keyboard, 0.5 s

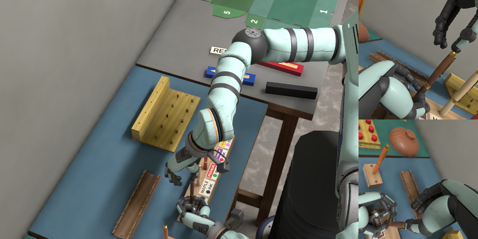R 11 992 600, 17 98 2, -98 17 -10, 19, tips 12 22 104, 18 54 105, 3 54 105. L 26 1084 605, -9 23 97, 100 -1 10, 0, tips 14 -29 90, 16 -47 92, 6 -38 54. Base. Camera 1999, 0 78 62, 100 0 0

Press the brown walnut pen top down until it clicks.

R> f4 x4 thumb 0 1 0 L> x1 thumb -1 1 2
